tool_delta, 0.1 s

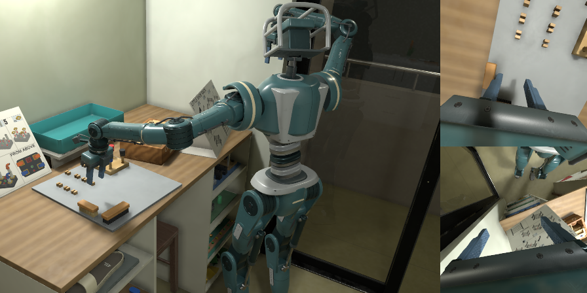R 277 397 1811, -1 100 0, -61 -1 -79, 110. L -402 751 1244, -16 98 9, 49 0 87, 46. Base. Camera 869, 3 43 90, 100 -7 0

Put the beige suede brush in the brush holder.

R500500500 L482458511500501502500 B500500500
